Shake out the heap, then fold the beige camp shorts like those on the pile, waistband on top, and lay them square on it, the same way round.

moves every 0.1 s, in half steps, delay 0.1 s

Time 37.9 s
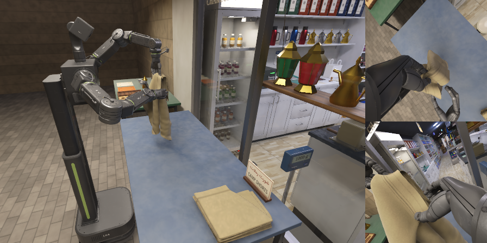C526 R465599565480527594597495522047t513509605i517569605m503569605r490569602l477570592e424586449 L465576584525575438529433431000t513459602i518449607m504451605r490457603l477456592e392520627

R493504512
hold
hold
hold
hold
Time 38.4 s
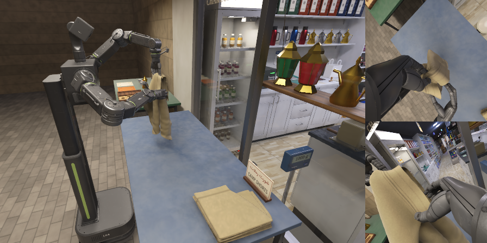C526 R464600568480527594597495522047t513509605i517569605m503569605r490569602l477570592e425589451 L465576584525575438529433431000t513459602i518449607m504451605r490457603l477456592e392520627

hold
hold
R492498504
hold
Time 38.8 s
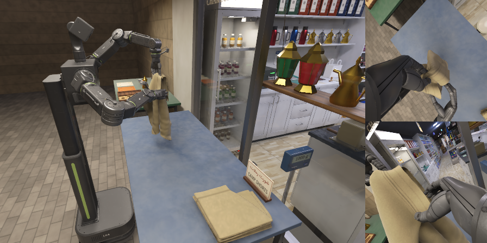C526 R465600568480527594597495522047t513509605i517569605m503569605r490569602l477570592e425589451 L465576584525575438529433431000t513459602i518449607m504451605r490457603l477456592e392520627

hold
hold
hold
hold
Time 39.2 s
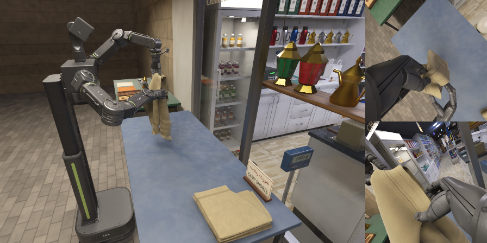C526 R464600568480527594597495522047t513509605i517569605m503569605r490569602l477570592e425589451 L465576584525575438529433431000t513459602i518449607m504451605r490457603l477456592e392520627

hold
hold
hold
hold
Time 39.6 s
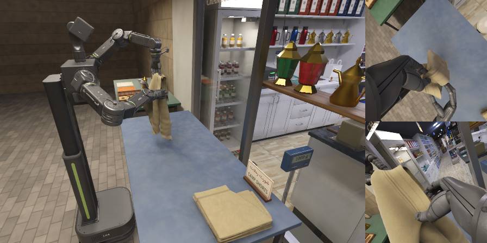C526 R464600568480527594597495522047t513509605i517569605m503569605r490569602l477570592e425589451 L465576584525575438529433431000t513459602i518449607m504451605r490457603l477456592e392520627

Rm500499500
R494498504t500503500i500498500r500497500l500498500
R492496505t501515498i500492499m500496499r500495500l500495500
R491496507t500504500i500495500m500495500l500497500
R491496507t500510498i500494499m500495499l500498500
Rt499497500i500501500m500498500
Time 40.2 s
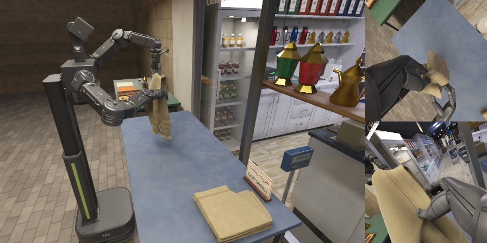C526 R464600568480527594597495522033t513518604i517563605m503565605r490565602l477567592e425589451 L465576584525575438529433431000t513459602i518449607m504451605r490457603l477456592e392520627

hold
Rt500495501
Rt500501501i500498501m500498501r500497500l500498500
Rt500504500i500498500m500499500r500494500l500494500
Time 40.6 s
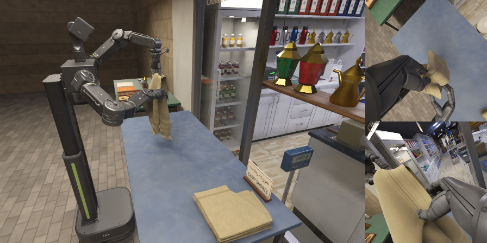C526 R463600569480527594597495522035t512516604i517564605m503564605r490564602l477566592e426590452 L465576584525575438529433431000t513459602i518449607m504451605r490457603l477456592e392520627

Rt501519496i500490498m500495499
Rt500505499i500497499m500498499l500498500
Rt501515496i500491498m500494499r499496500l500496500
Rt503525489i500485496m500491498r499496500l500495500
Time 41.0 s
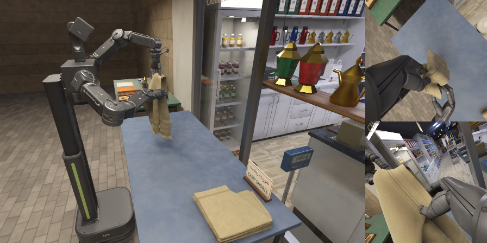C526 R463600569480527594597495522018t513527602i517557604m503560604r490559602l477561592e426590452 L465576584525575438529433431000t513459602i518449607m504451605r490457603l477456592e392520627

Rt504531483i499481494m500489497r500496500
Rt504524486i499484494m500490497r500495500l500495500
Rt504520488i499483494m500492498r500495500l500495500
Rt505521487i500481493m501492498r500495500l500495500
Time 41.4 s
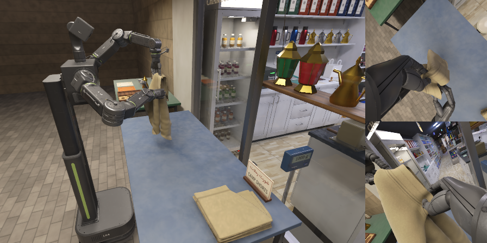C526 R463600569480527594597495522000t513541598i516551603m503551603r489554602l476555592e426590452 L465576584525575438529433431000t513459602i518449607m504451605r490457603l477456592e392520627

Rt505522485i501480491m501491497r500496500l500496500
Rt506524484i502478490m501490496r500496500l500496500
hold
Rt505524483i500477490r500498500
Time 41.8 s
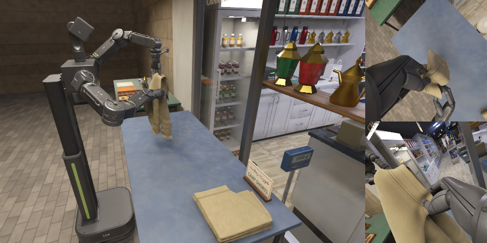C526 R463600569480527594597495522000t513542599i517551604m503549604r489548602l476550592e426590452 L465576584525575438529433431000t513459602i518449607m504451605r490456603l477456592e392520627

Rt505524483m500490496r500498500l501498500
Rt505525483m500489496
Rt505526482i499476489r500498500
Ri499475488m501489495l500498500
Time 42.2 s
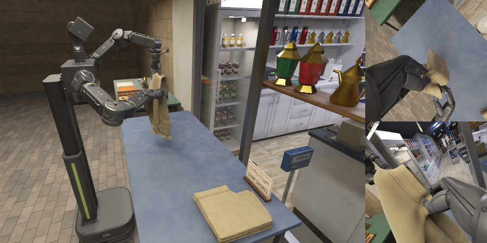C526 R463600569480527594597495522000t514542599i517551605m503548604r489546602l477547592e426590452 L465576584525575438529433431000t513459602i518449607m504451605r490456603l477456592e392520627

Rr500498500
Rt504526481
hold
hold
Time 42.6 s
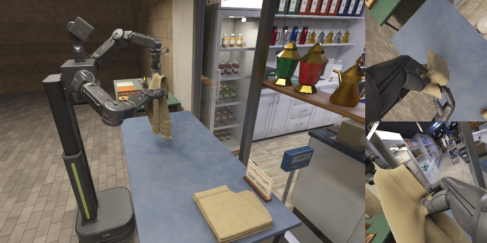C526 R463600569480527594597495522000t515542600i519551605m502546604r489544602l477545592e426590452 L465576584525575438529433431000t513459602i518449607m504451605r490456603l477456592e392520627

hold
hold
Rt504527481
hold
hold
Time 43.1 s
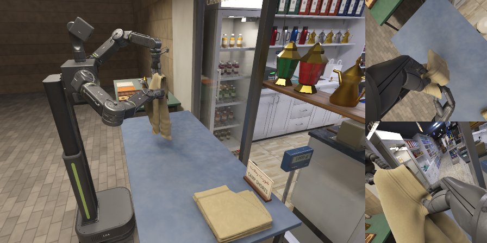C526 R463600569480527594597495522000t515542600i519551605m502546604r489543602l477545592e426590452 L465576584525575438529433431000t513459602i518449607m504451605r490456603l477456592e392520627

Ri497474488l500499500
Rr500499500
Rm502490495
Rt504527480i497473487
hold
Rt504528480m502490495
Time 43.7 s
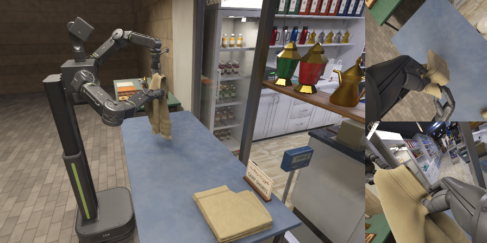C526 R463600569480527594597495522000t515542600i519551606m502546604r489542602l477544592e426590452 L465576584525575438529433431000t513459602i518449607m504451605r490456603l477456592e392520627

hold
Rr500499500l500499500
Rt504528479 Lt505470479i498527487m500512494l500499500
Rm502489495 Lt502484491i499518493m499507497r500498500l500497500
Lt500503500i499506497m499501499r500494499l500494500
Lt499512503i499501499m500499500r500494499
Lt499513503i498501499m500498500r500495499l500494500
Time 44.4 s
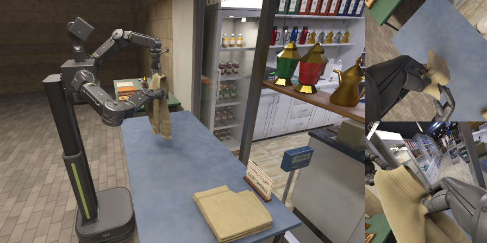C526 R463600569480527594597495522000t515542600i519551606m505546605r489541602l477543592e426590452 L465576584525575438529433431000t514463602i519449606m503451605r489452602l477451592e392520627

Lt499510502i499501499
L496500501t499509501i499498499m500496500r500496500l500495500
Lt500505500i500496499m500496499r500496500l500495500
Ri497472486 Lt500502500
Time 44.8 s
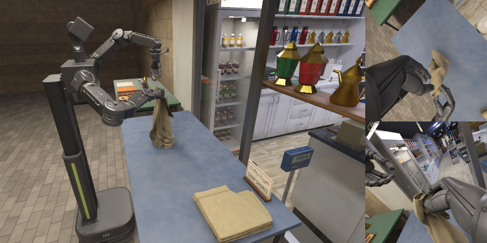C526 R463600569480527594597495522000t516542600i519551606m505546605r489541602l477543592e426590452 L465576584525574438529433431016t512476605i517448605m503448605r489447602l477446592e392520627

Lt500499500i501498501m500498500
R496496501 L495498502t500503500i500495501m500496501r500496500l500496500
Rm499489494 Lm500495500r500495500l500496500
Rt503529479
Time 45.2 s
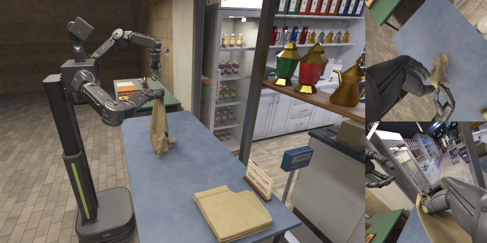C526 R463600569480527594597495522000t516542600i519551606m505546605r489541602l477543592e426590452 L465576584525575438529433431020t513477605i518444606m503444605r489444602l477442592e392520627

hold
hold
hold
Lt500504500i500496500m500497501r500497500l500496500
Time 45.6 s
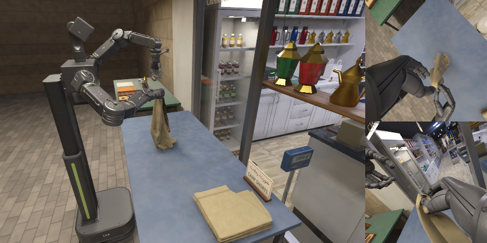C526 R463600569480527594597495522000t516542601i519551606m503545605r489541602l477543592e426589452 L465576584525575438529433431027t512480605i517441606m503440605r489440602l477439592e392520627

Lt500505500i500495500m500496501r500496500l500495500
Lm500496500
hold
hold
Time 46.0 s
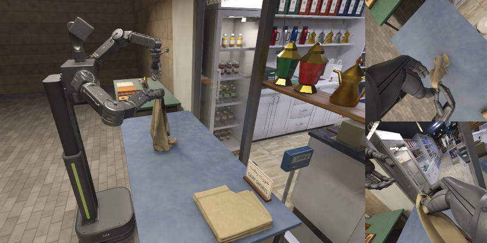C526 R463600569480527594597495522000t516542601i519551606m503545605r489541602l477543592e426589452 L465576584525575438529433431036t512485605i517436606m503436605r489436602l477434592e392520627

hold
Lt500504500i500497500m500497500r500496500l500496500
Lt500505500i500495500m500496500r500495500l500495500
hold
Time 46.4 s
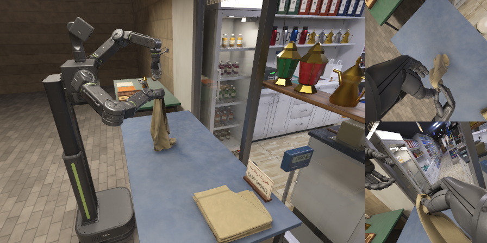C526 R463600569480527594597495522000t516542601i519551606m503545605r489541602l477543592e426589452 L465576584525575438529433431040t512487605i517435606m503434605r489434602l477432592e392520627

hold
hold
hold
Lt501504500i500496500m500495500r500496500l499496500
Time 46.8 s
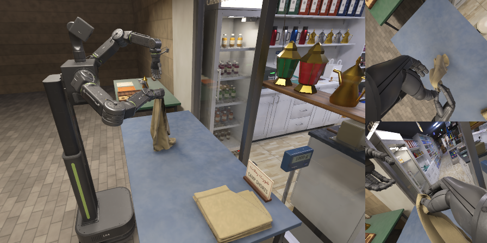C526 R463600569480527594597495522000t516542601i519551606m503545605r489541602l477543592e426589452 L465576584525575438529433431045t512490605i517431606m503432605r489431602l477429592e392520627

Lt501505500r500495500l500497500
hold
Ll500499500
hold
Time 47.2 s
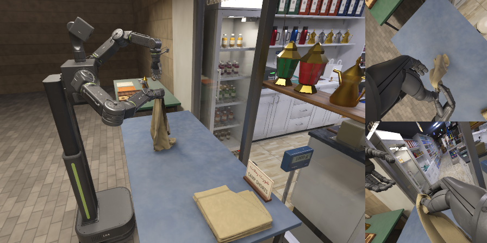C526 R463600569480527594597495522000t516542601i519551606m503545605r489541602l477543592e426589452 L465576584525575438529433431054t513494605i517428606m503427605r489427602l477426592e392520627

hold
hold
hold
L495498502
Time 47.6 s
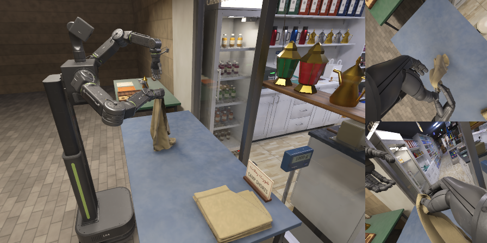C526 R463600569480527594597495522000t516542601i519551606m503545605r489541602l477543592e426589452 L465576584525575438529433431054t513495605i517428606m503427605r489426602l477425592e392520627

hold
hold
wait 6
R499498497 L489488519500510500500
R500496494 L481478536502522501500
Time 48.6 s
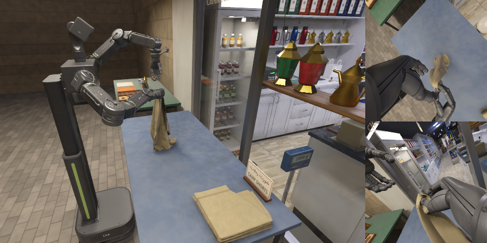C526 R463600569480527594597495522000t516542601i519551606m503545605r489541602l477543592e426589452 L465576584525575438529433431054t513495605i517428606m503427605r489426602l477425592e392520627

R503494491 L476470549502532501500
R503494491 L476468555503536499500e477488522
R503492491 L476470555503536499500e474478508
R503490491498500499500 L477472553504536499500e474472497
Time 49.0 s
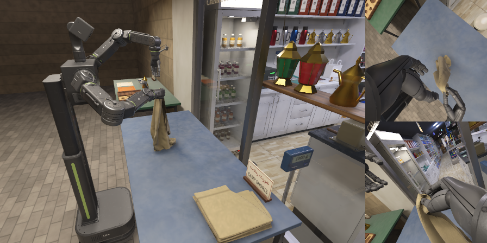C526 R464600568480527594597495522000t516542601i519551606m503545605r489541602l477543592e425588451 L463573589518575436521434428055t513495605i517428606m503427605r489426602l477425592e390519632

R504488489492498497500 L478478549504536501500e476476496
R505484487486498493500 L478484549504538501500e480480497
R507480488480496491500 L479492548507540498500e483488505
R508476490477496487500 L479496548510544495500e485494512
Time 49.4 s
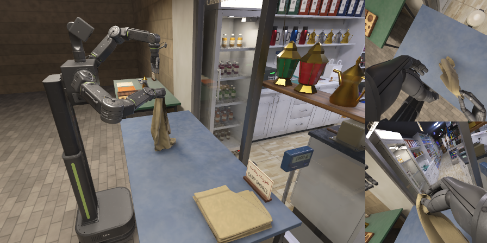C526 R465598566480530593597495523000t516542601i519551606m503545605r489541602l477543592e425584450 L459569598504576435505435424055t513495605i517428606m503427605r489426602l477425592e385515632

R508472490475496487500 L479502546511546493500e486500521
R508468490475496487500e508452501 L481504546513548494500e487502523
R508464490474494489500 L479508546513548492500e486504527
R508462490474494489500 L480510544513548492500e486504527
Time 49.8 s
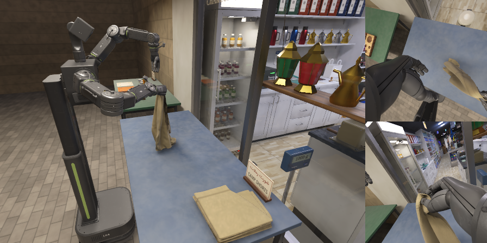C526 R467595564481543588596491525000t516542601i519551606m503545605r489541602l477543592e427576449 L456569605491580440484440422055t513495605i517428606m503427605r489426602l477425592e382514634

R508460490474494489500 L480512544513548492500
R508458490474496489500 L481514542513548492500
R507456492475496487500 L481516542513548492500
R506456494477494487500 L481518540513548492500
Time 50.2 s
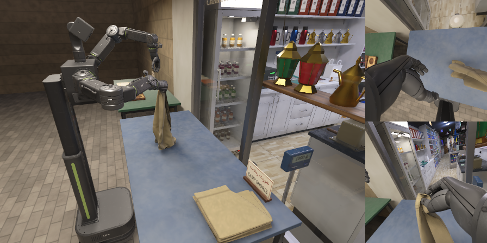C526 R469590562481556581595489529000t516542601i519551606m503545605r489541602l477543592e427570449 L453571612479584450462446425055t513495605i517428606m503427605r489426602l477425592e379514639

R506454496477494487500 L483520536513548492500
R506454496476494489500 L483522534513548492500
R506454496474496489500l500499500 L484522533513548492500e485508524
R503456497474496489500 L483522530513548492500
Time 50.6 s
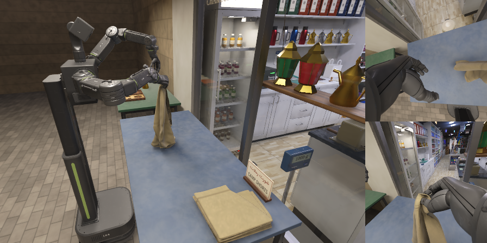C526 R471584561483566573593487533000t516542601i519551606m503545605r489541602l477543592e429565451 L451574618472588461444452433055t513495605i517428606m503427605r489426602l477425592e376516644

R501456498475496487500 L482522526513546492500
R500458500477496487500 L483524524512546491500
R499460502479496488500 L484526522509544486500
R499462504482496491500 L484528522507540481500
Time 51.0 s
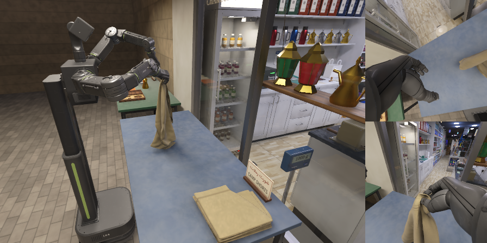C526 R472578560486576563592486537000t516542601i519551606m503545605r489541602l477542592e431561453 L449578623468592475426460446055t513495605i517428606m503427605r489426602l477425592e373517648

R501464504484496492500 L482530519506538477500e468534554
R499464504484496492500 L481534519505536474500e464546564
R499462504484496492500 L481538517503536474500e465560568
R497462503486498493500 L479540516503534474500e463566567
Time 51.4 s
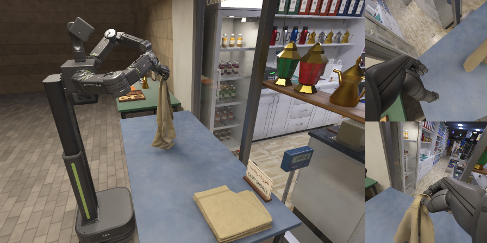C526 R472572560489583554590486541000t516542601i519551606m503545605r489541602l477542592e433557456 L447583627474596487411471465055t513495605i517428606m503427605r489426602l477425592e368521656

R497464503486498493500 L479544516503534474500e462570563
R497464501486498493500 L480546514503534474500e462568559
R497464501486498493500 L480550514503536474500e461570554
R497464501486498493500 L479552512503536474500e461572550
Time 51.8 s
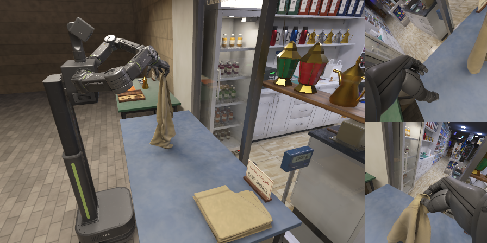C526 R473567560491588547589486543000t516543601i519551606m503545605r489541602l477542592e434554459 L444590629486599493403485482055t513495605i517428606m503427605r489426602l477425592e362532666

R499464502484496492500 L480556510503536474500
R499464502484496492500 L478558509501534473500
R497464503486496493500 L478560507501534473500e458570534
R497464501486498493500 L479562505503534474500e459574530
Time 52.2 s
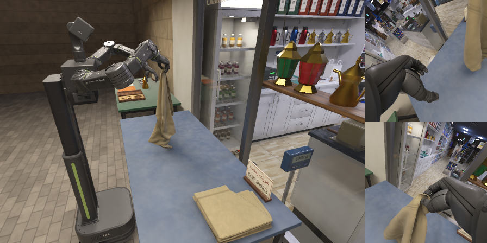C526 R473562560494592539588486546000t516543601i519551606m503545605r489541602l477542592e435550463 L442599631499600496400499501055t513495605i517428606m503427605r489426602l477425592e356542673

R496464501486498493500e503470522 L480564503503536474500
R496466501486498493500 L482562502502534475500
R496474501 L485546501502524482500
L490526498502514490500
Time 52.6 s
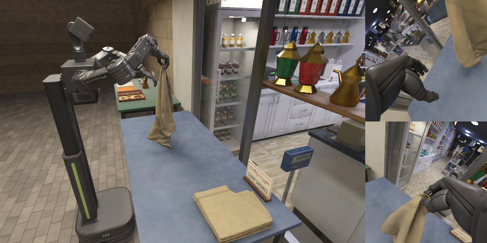C526 R473557561497595532586486548000t516543600i519551606m503545605r489541602l477542592e436545466 L440609632513599496403513520055t513495605i517428606m503427605r489426602l477425592e349553677

hold
hold
hold
hold
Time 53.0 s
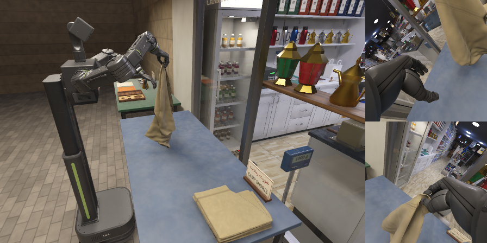C526 R473556561498596529586487549000t516543600i519551606m503545605r489541602l477542592e436544467 L439612632517599496405517526055t513495605i517428606m503427605r489426602l477425592e347556678

hold
hold
R497498497
L499498497
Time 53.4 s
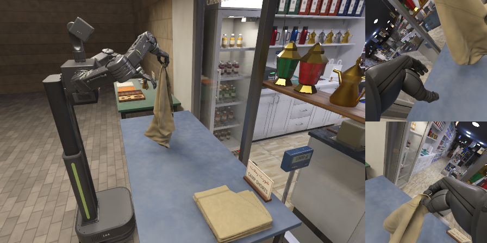C526 R473556561498596529586487549000t516543600i519551606m503545605r489541602l477542592e436544467 L439612632517599496405517526055t513495605i517428606m503427605r489426602l477425592e347556678

hold
hold
hold
hold
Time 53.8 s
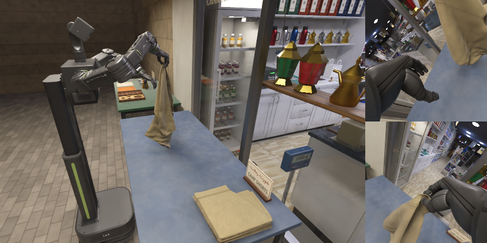C526 R473556560498596529586487549000t516543600i519551606m503545605r489541602l477542592e436544467 L439612632517599496405517526055t513495605i517428606m503427605r489426602l477425592e347556678

hold
hold
hold
hold
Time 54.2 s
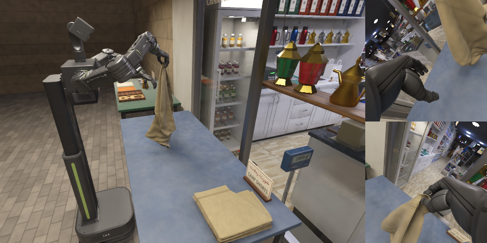C526 R473556560498596529586487549000t516543601i519551606m503545605r489541602l477542592e436544467 L439612632517599496405517526055t513495605i517428606m503427605r489426602l477425592e347556678

hold
hold
hold
hold
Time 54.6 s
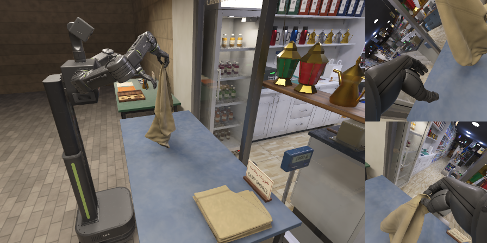C526 R473556560498596529586487549000t516543600i519551606m503545605r489541602l477542592e436544467 L440612632517599496405517526055t513495605i517428606m503427605r489426602l477425592e347556678

hold
hold
hold
hold
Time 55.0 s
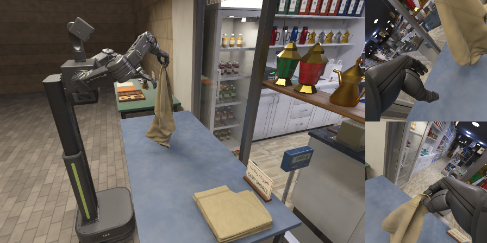C526 R473556560498596529586487549000t516543600i519551606m503545605r489541602l477542592e436544467 L439612632517599496405517526055t513495605i517428606m503427605r489426602l477425592e347556678

hold
hold
hold
hold
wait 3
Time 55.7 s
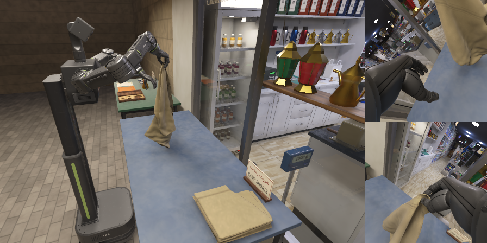C526 R473556560498596529586487549000t516543600i519551606m503545605r489541602l477542592e436544467 L439612632517599496405517526055t513495605i517428606m503427605r489426602l477425592e347556678

hold
hold
hold
hold
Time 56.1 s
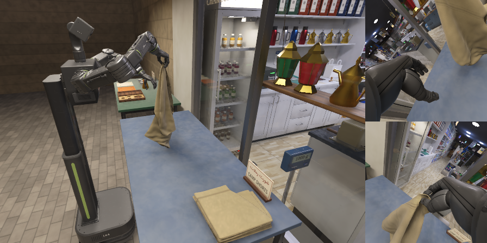C526 R473556560498596529586487549000t516543601i519551606m503545605r489541602l477542592e436544467 L439612632517599496405517526055t513495605i517428606m503427605r489426602l477425592e347556678

hold
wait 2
R496496501494488494500 L494500500494494500500
R494494504488476487500 L490500503488488498500
R491494507483466483500 L488500504482482498500
